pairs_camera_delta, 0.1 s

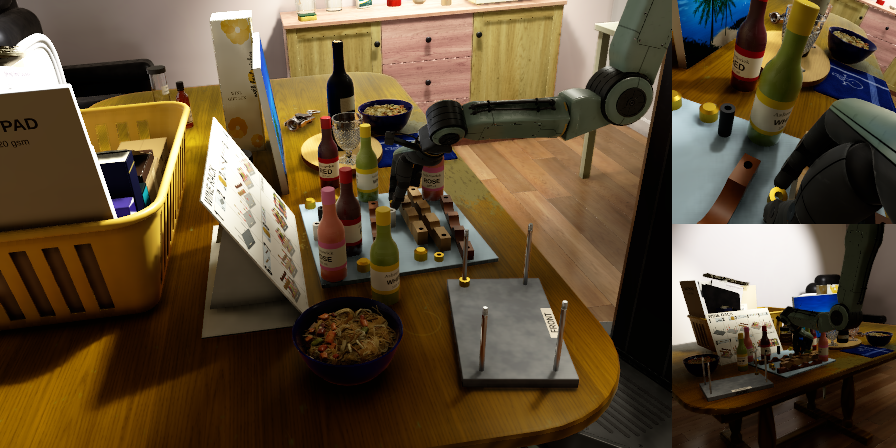R 134 -58 1384, -23 87 44, -6 -47 88, 4, tips 19 40 149, 21 73 150, 8 53 80, -13 50 71. Base. Camera 666, -6 -88 -47

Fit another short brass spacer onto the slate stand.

position x=+11 y=-7 z=-41 rotation rx=-0.3 ry=-4.1 rz=-2.2 grip=-4 thumb thumb_x=+1 thumb_y=+4 thumb_z=-1 index index_x=+0 index_y=-4 index_z=-1 middle middle_x=+0 middle_y=+0 middle_z=+1 ring ring_x=+0 ring_y=-1 ring_z=+0 | base forward=+0 left=+0 turn_left=+0.0
